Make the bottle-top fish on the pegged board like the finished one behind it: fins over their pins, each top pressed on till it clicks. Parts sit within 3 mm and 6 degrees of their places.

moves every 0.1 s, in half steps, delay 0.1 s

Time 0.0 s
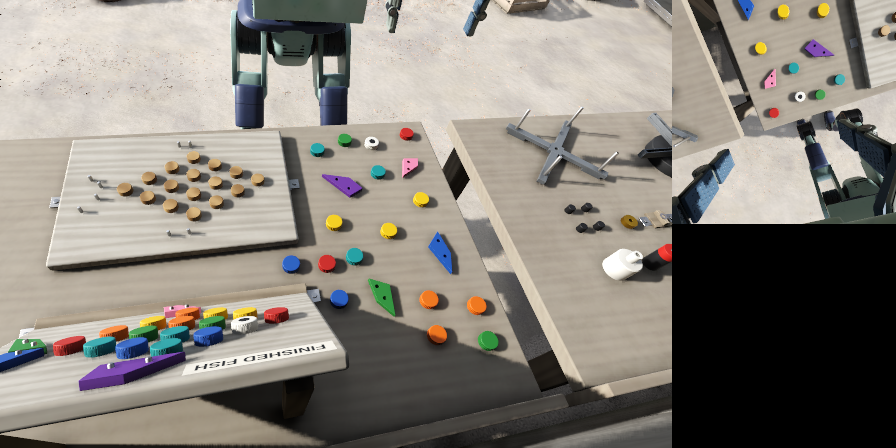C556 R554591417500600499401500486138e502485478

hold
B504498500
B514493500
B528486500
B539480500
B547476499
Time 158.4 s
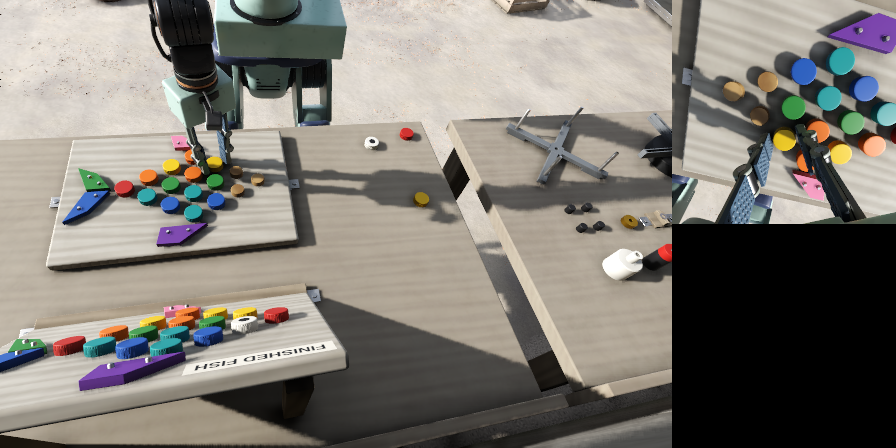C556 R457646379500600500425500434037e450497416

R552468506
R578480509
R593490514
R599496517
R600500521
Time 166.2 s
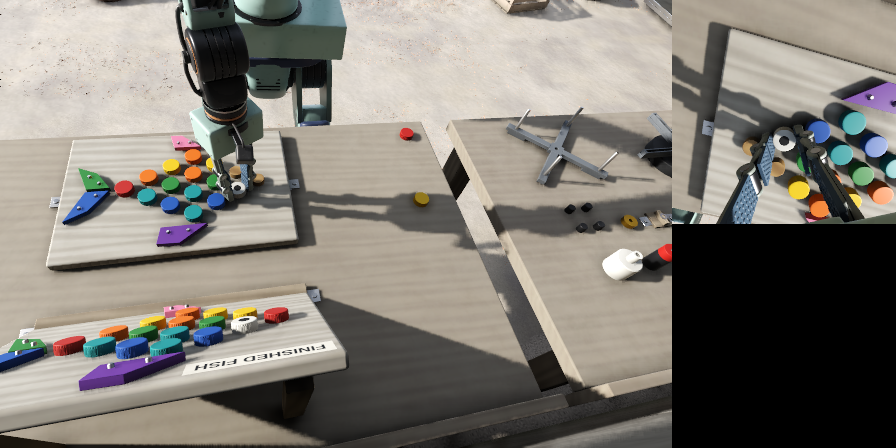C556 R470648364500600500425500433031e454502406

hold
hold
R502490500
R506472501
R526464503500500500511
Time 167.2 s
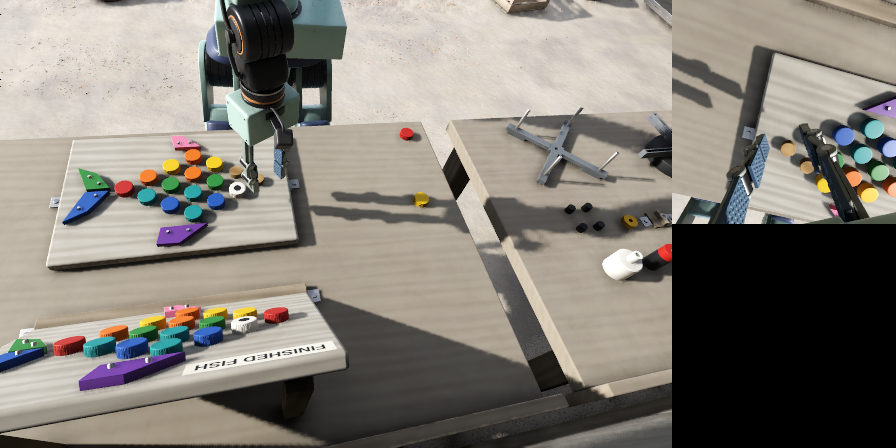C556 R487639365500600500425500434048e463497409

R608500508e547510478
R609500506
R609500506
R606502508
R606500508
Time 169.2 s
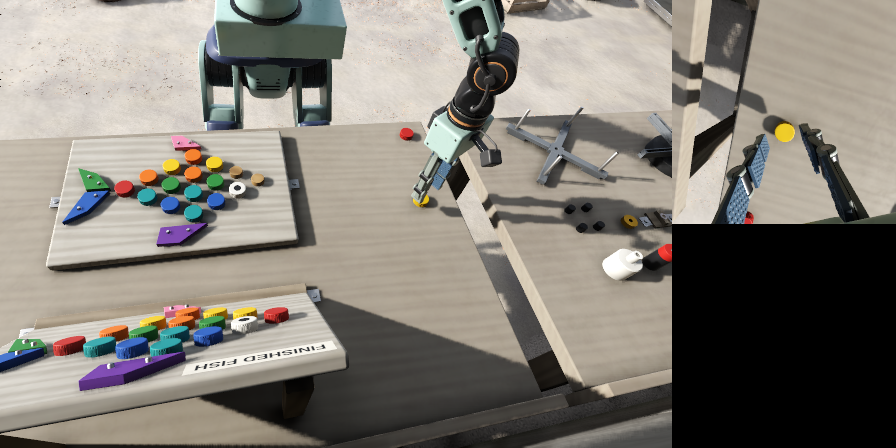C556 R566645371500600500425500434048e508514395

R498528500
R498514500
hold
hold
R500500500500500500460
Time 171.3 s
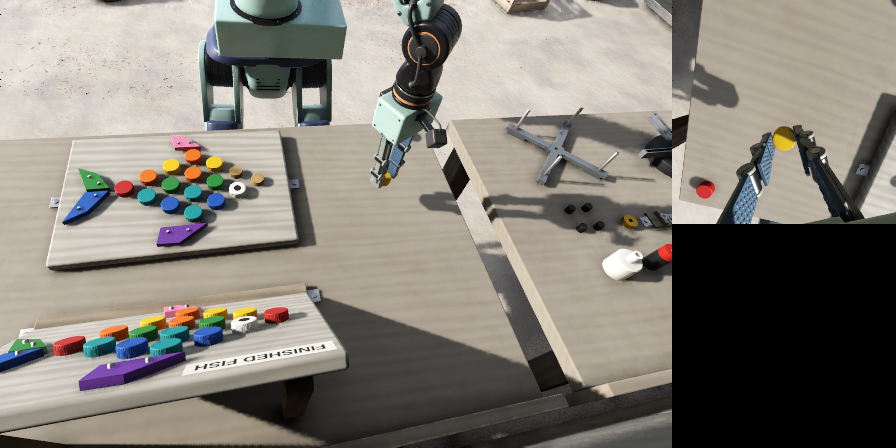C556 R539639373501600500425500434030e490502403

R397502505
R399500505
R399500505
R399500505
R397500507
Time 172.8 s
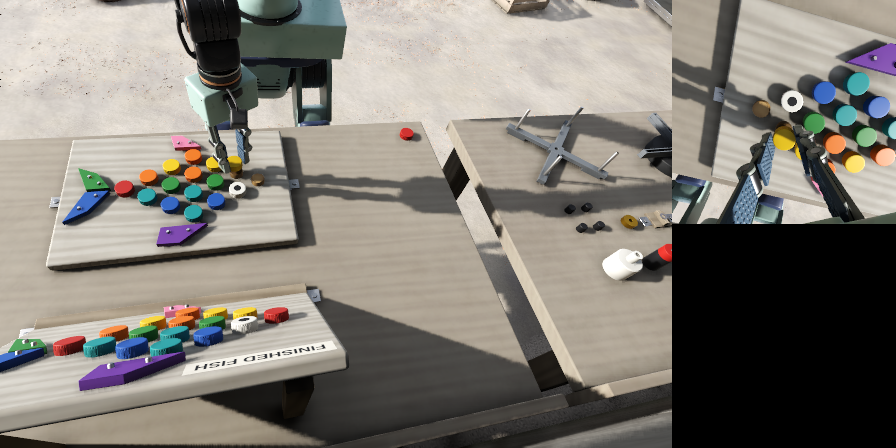C556 R467642377501600500425501433030e455495416

hold
R502506498e493506495
R505512495
R505516493
R505518495
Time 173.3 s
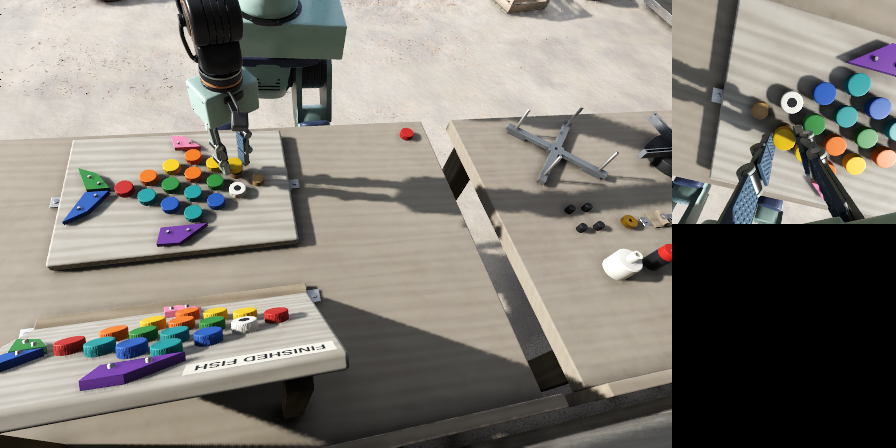C556 R468644376500600500425500434030e454496415

R502524498
R500530500
R500520500
R500516500
R500506500
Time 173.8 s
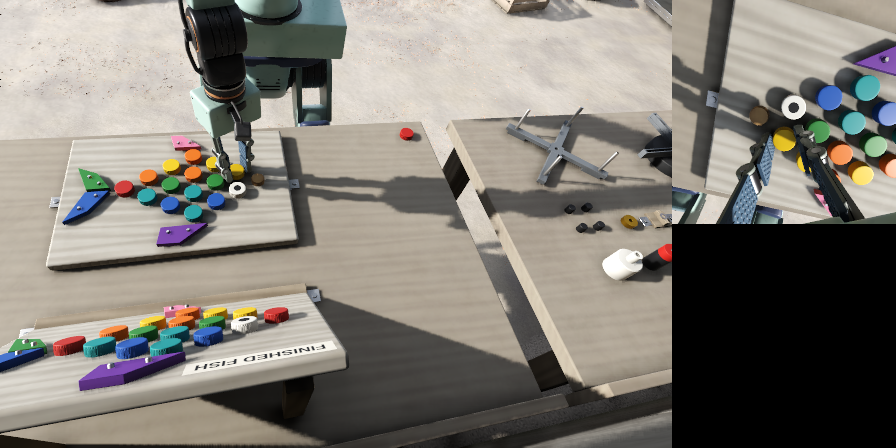C556 R468648376500600500425500434031e455498410

R500498500
R500496500
hold
hold
R500494500500500500510
R500494500500500500506
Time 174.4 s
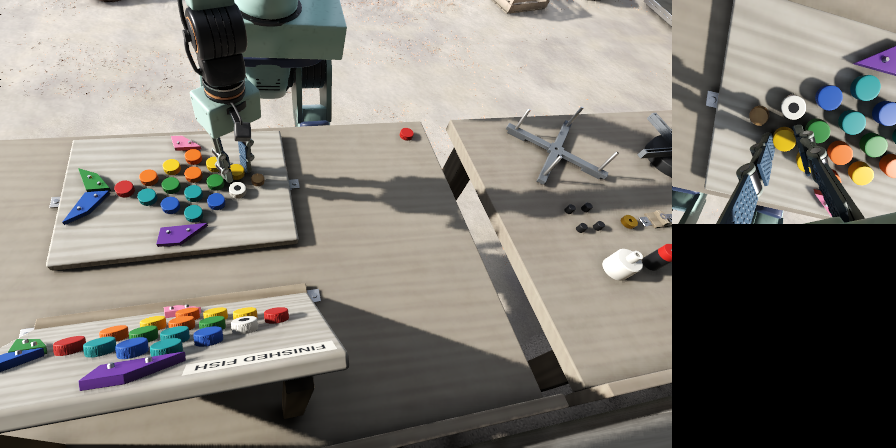C556 R468648376500600500425500434031e455498411

R500496500
hold
R502490500
R506472503
R522464512500500500511
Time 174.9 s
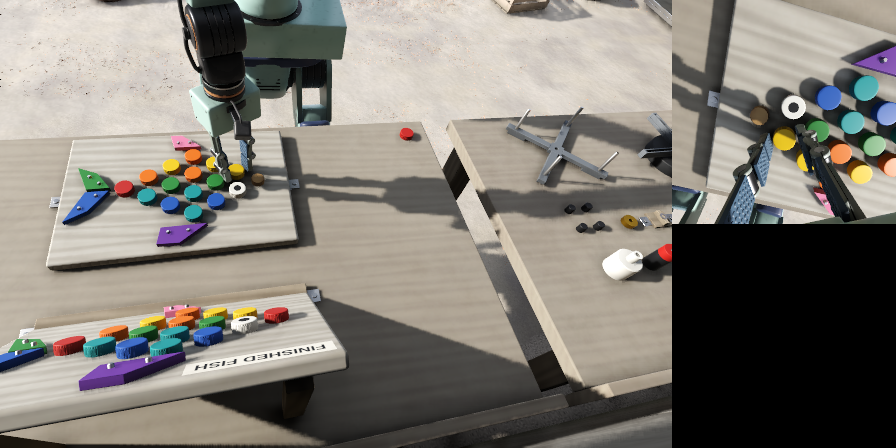C556 R468646376500600500425500434037e455497412

R548468523
R573480534
R588490541
R595496545
R593500544
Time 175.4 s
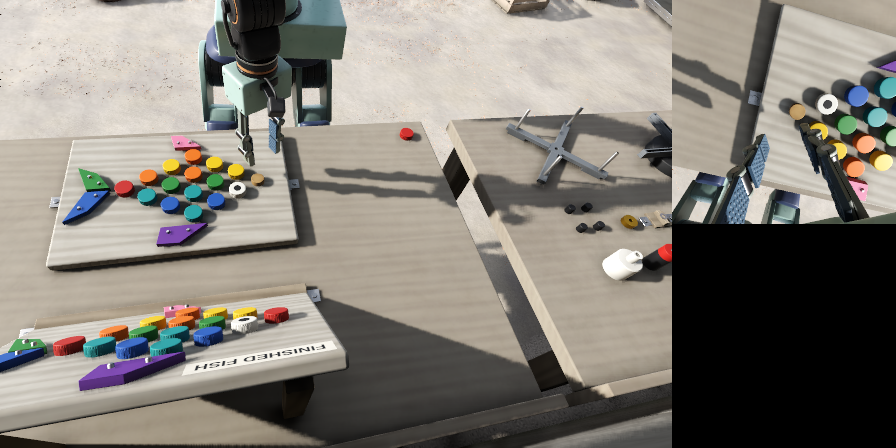C556 R481639381500600500425500434048e464491419

R595502545
R595502545
R595500547
R593500544
R595502545
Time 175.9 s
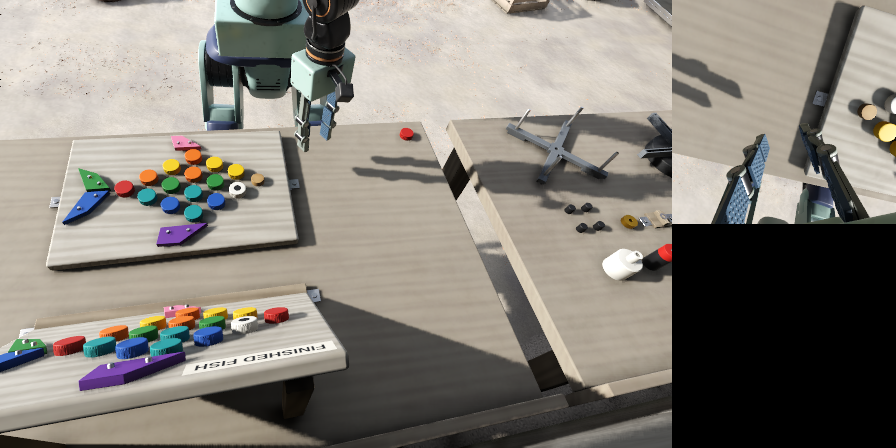C556 R509639395499600499425499434048e480490421

R595502545e549510491
R595500545e547510491
R598500543
R595504545
R595504545
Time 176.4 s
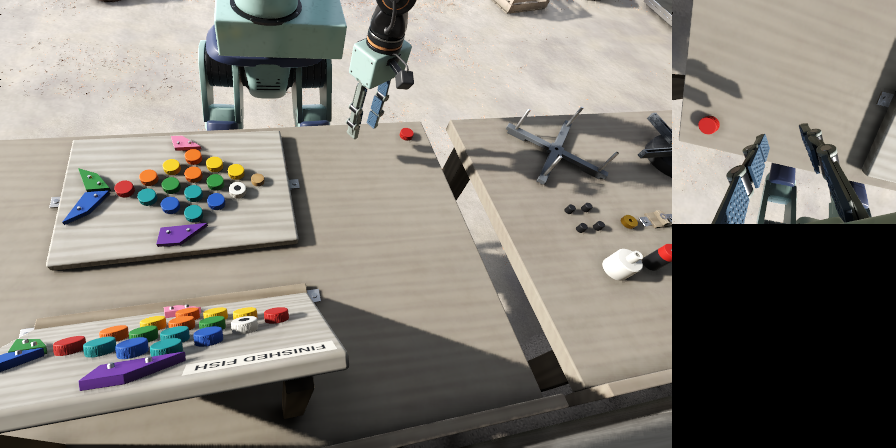C556 R535639407500600499425499434048e495492420

R591508544
R584514540
R571520534
R554524525
R534520515
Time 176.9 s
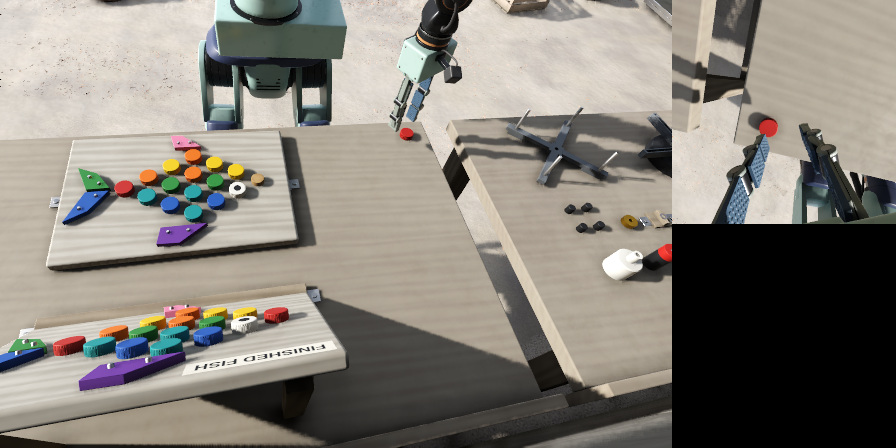C556 R559642419500600500425500434048e511498420

hold
R502502500500500500500
hold
R500500500
R500508500
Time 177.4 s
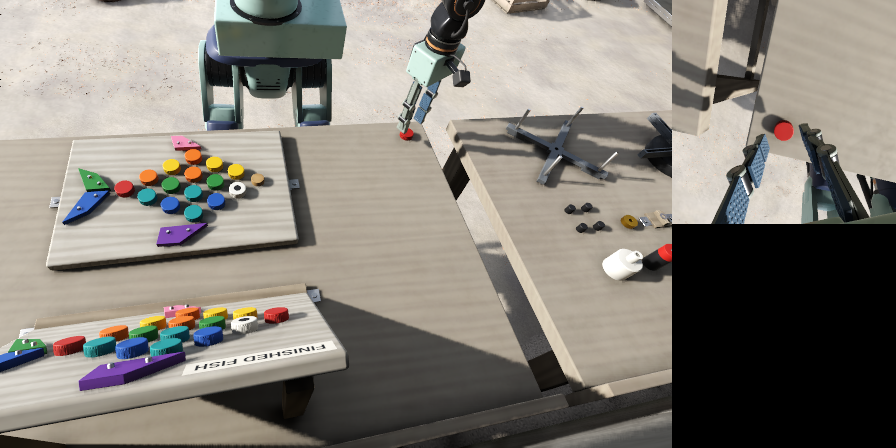C556 R563645421500600500425500434048e516501419

R500526498
R502536498
R500534500
R500522500
hold
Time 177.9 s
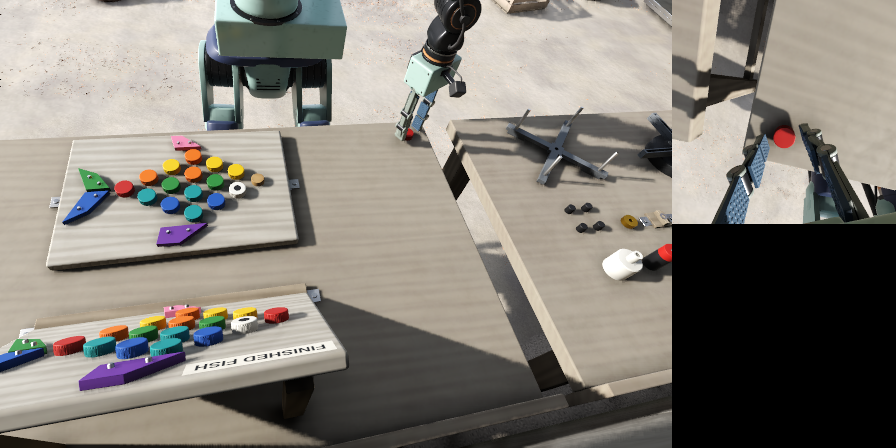C556 R563651421500600500425500434048e521504418

hold
R500500500
R500500500500500500460
R500500500500500500460
R500500500500500500460
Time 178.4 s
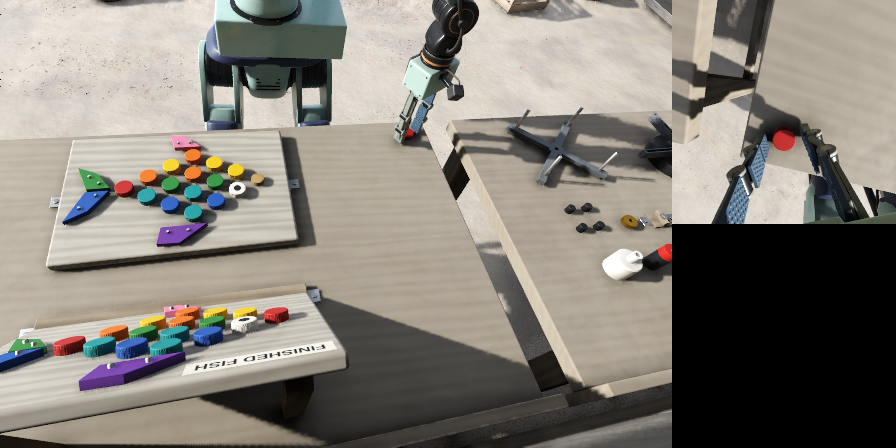C556 R563652421500600500425500434046e522505418

R500500500500500500460
R500500500500500500469
hold
R500490500
R498472500
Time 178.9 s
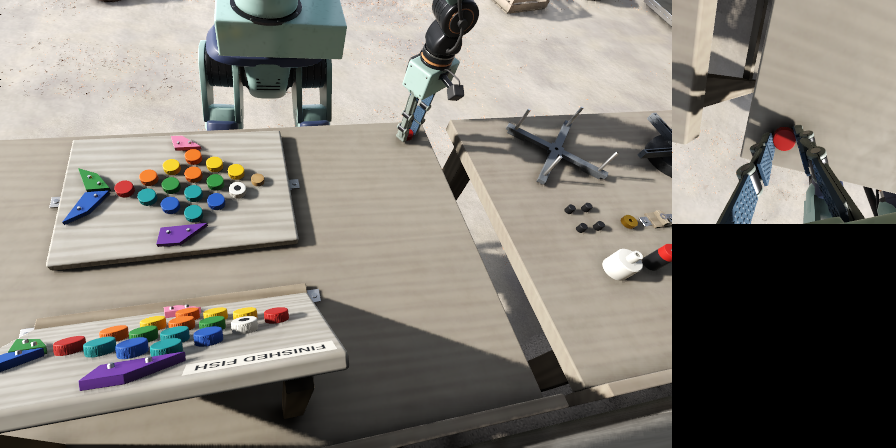C556 R563652421500600500425500434031e522505418

R487454493
R468446484
R446452471e427466496
R428468460e426472494
R418484452
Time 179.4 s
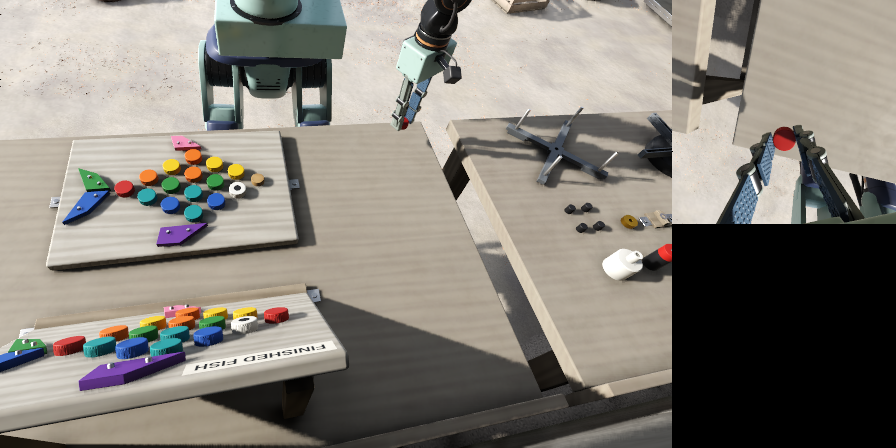C556 R555640416500600499425500434031e509497419

R416494451
R413500453
R412500451
R412500451
R412500451
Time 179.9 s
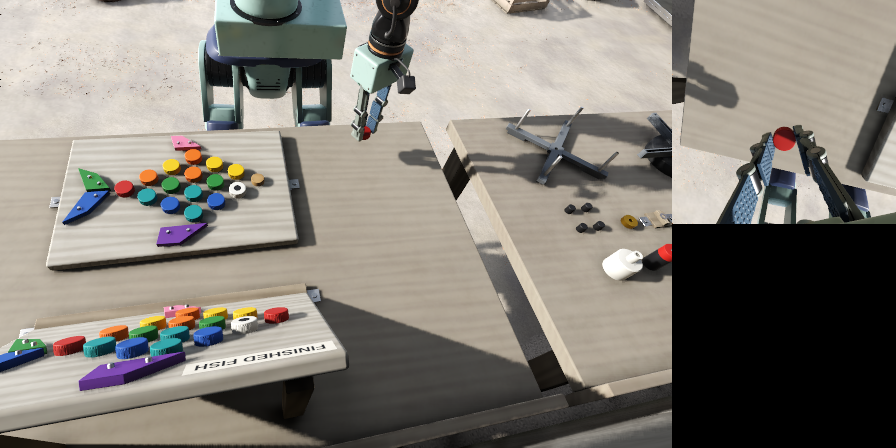C556 R531639402500600500425500434031e492493418

R414500451
R413500453
R412500451
R414500451500500500500
R414500451
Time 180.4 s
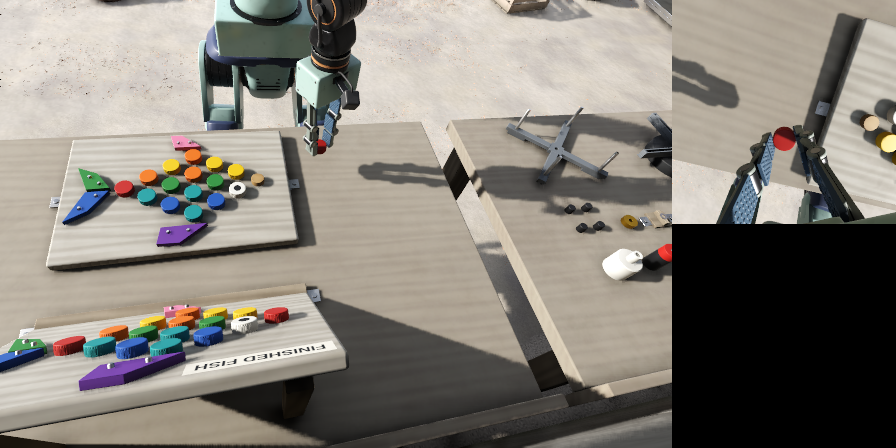C556 R507639389500600500425501434031e478492417

R414500451
R415504453e449510490
R423506457
R434510461
R449514470
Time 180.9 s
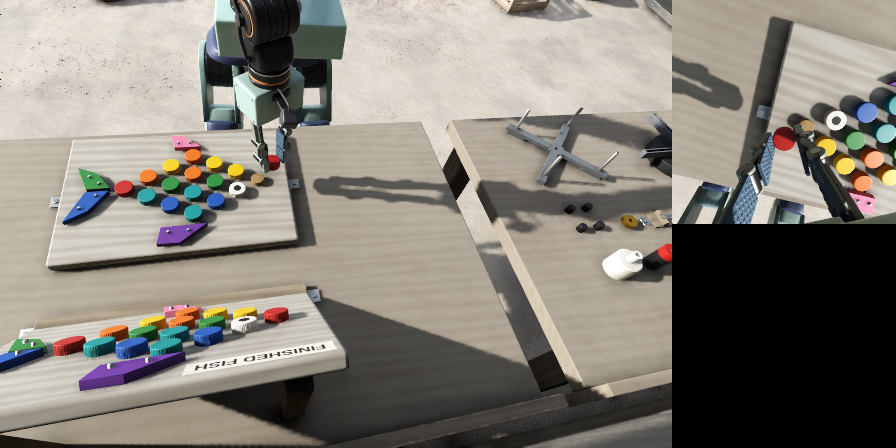C556 R484640376501600501425501434031e463494415

R467512481
hold
R498500500
hold
R500500500
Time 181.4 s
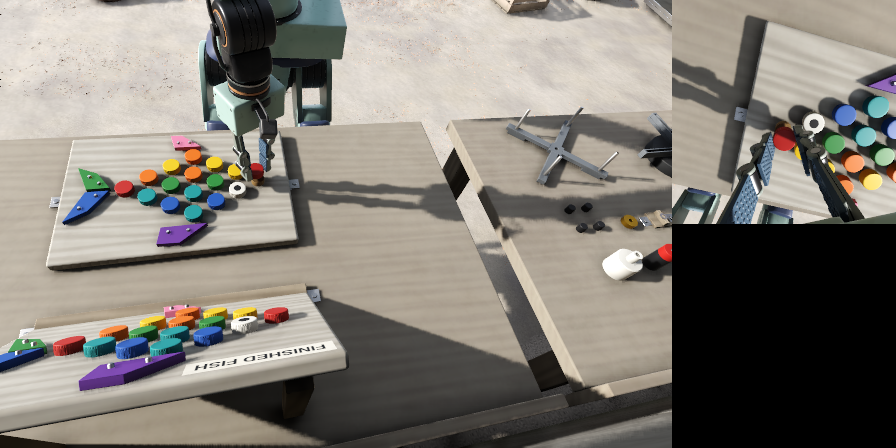C556 R479642373500600500425500434031e459496412

R500504498
R503508496
R505512495
R507516495
R505522497
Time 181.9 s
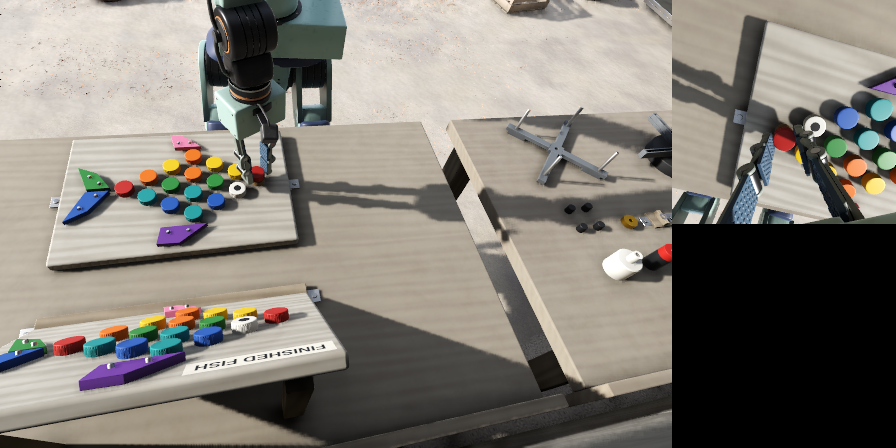C556 R479644372500600500425500434031e459497410

R500528498
R500526500
hold
R500510502
R500500502
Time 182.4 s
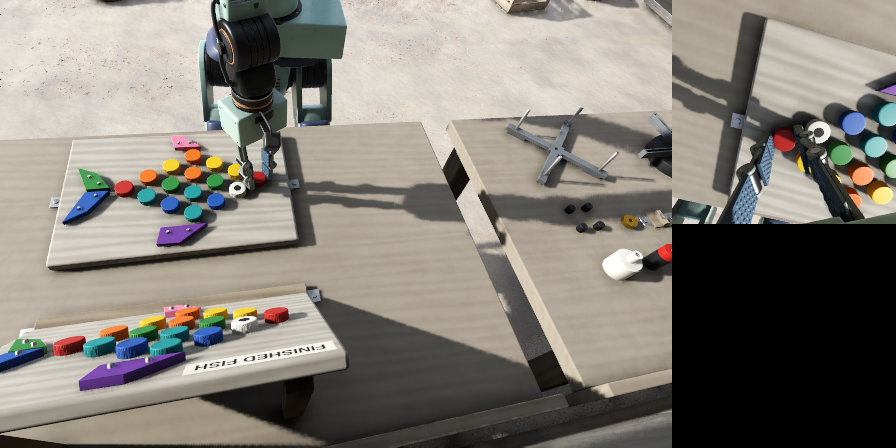C556 R480648372500600500425500433031e461499406

R500494502
hold
hold
R500494502500500500510
R500494502500500500506
hold
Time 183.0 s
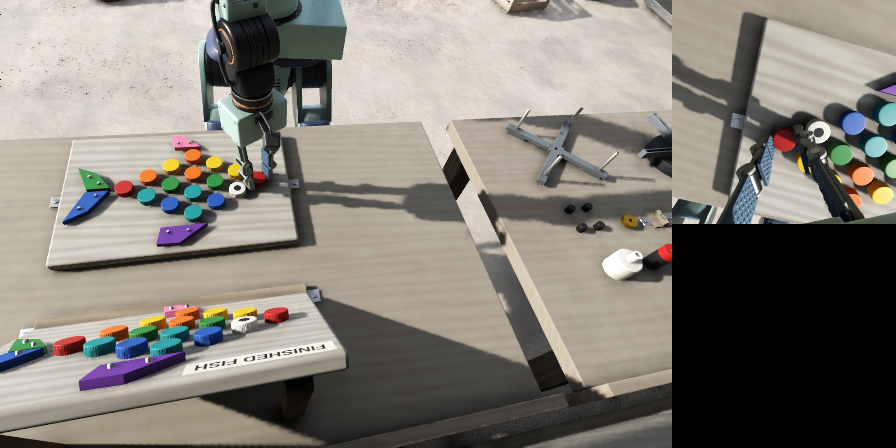C556 R480648372500600500425500433031e461499407

hold
R498498498
R500480498
R500458500500500500540
R500436502500500500540
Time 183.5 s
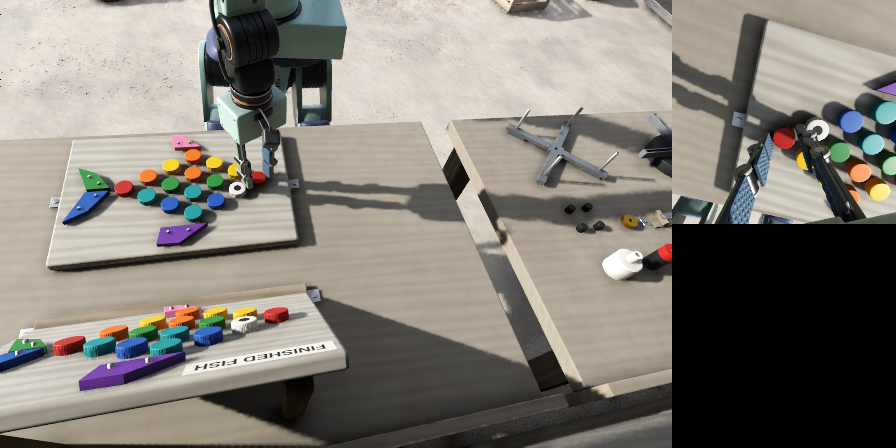C556 R479646372500600500425500434037e460498409

R500422500500500500540
R502408500500500500540
R504400501500500498540
R506402503502500498540
R509414504502500500540
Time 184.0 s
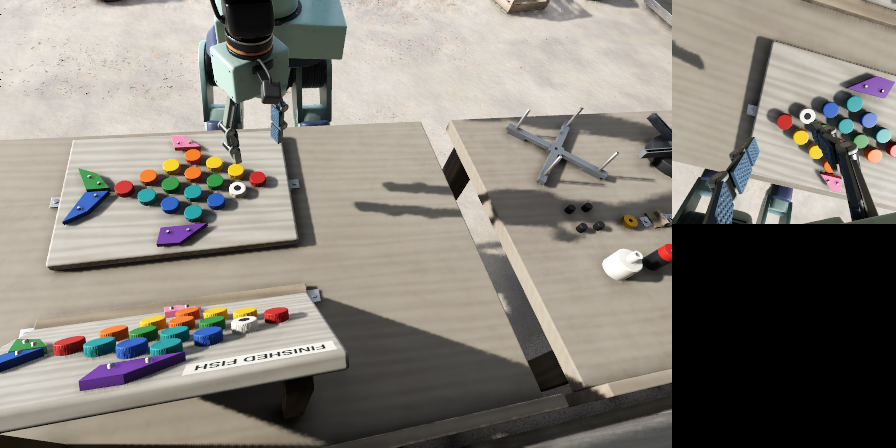C556 R480626372500600499425499434077e463488430

R521440508502500500540
R526466511
R519486508
hold
hold
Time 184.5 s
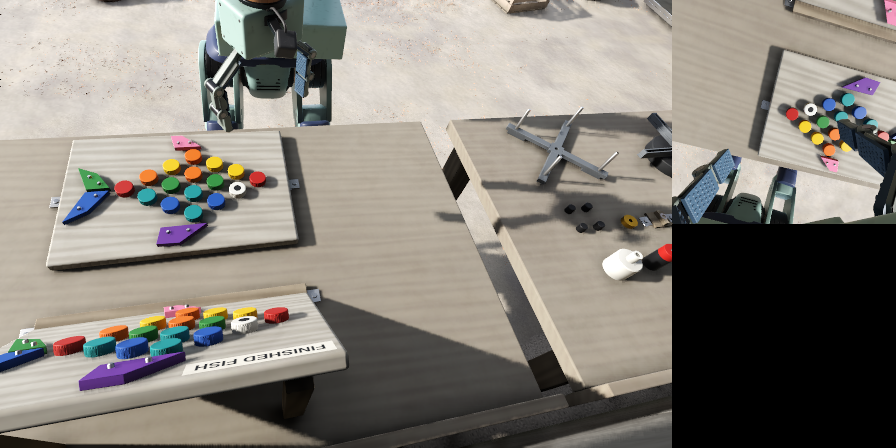C556 R484609374500600500425500434138e472484442

hold
hold
R500498500
hold
hold
hold
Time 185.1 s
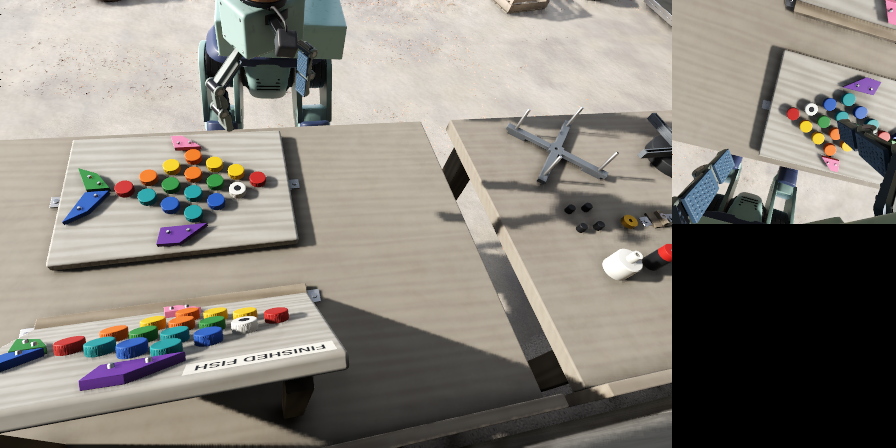C556 R484608374500600500425500434138e472484442

hold
hold
hold
hold
hold
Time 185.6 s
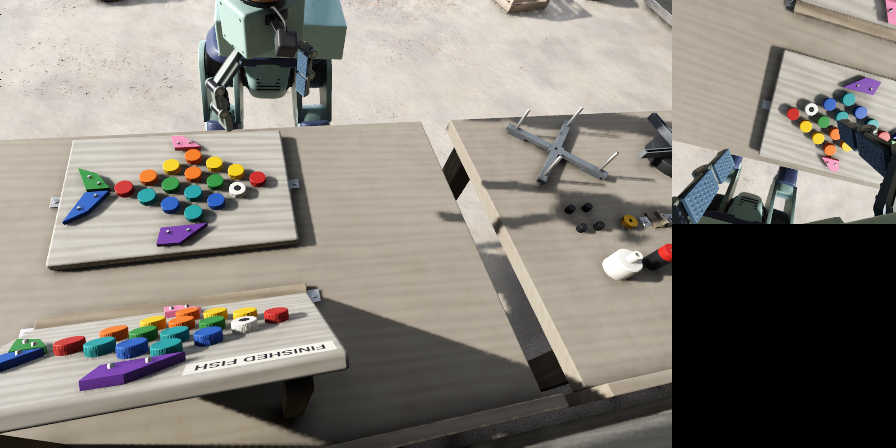C556 R484608374500600500425500434138e472484442

hold
hold
hold
hold
hold
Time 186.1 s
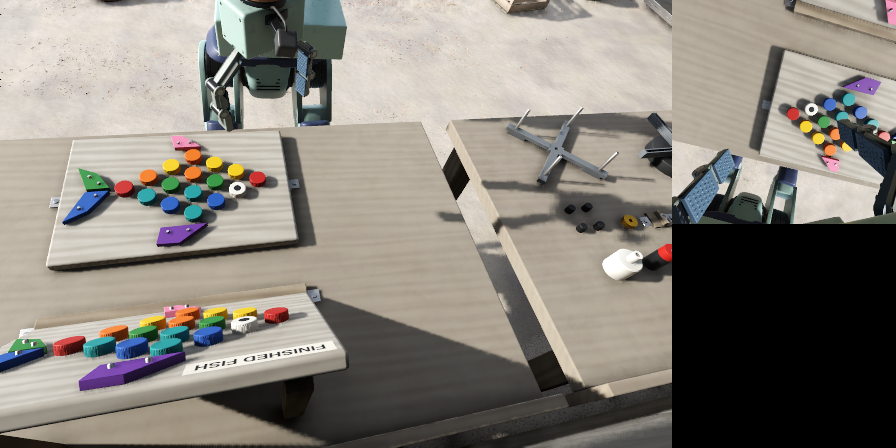C556 R484608374500600500425500434138e472484442

done
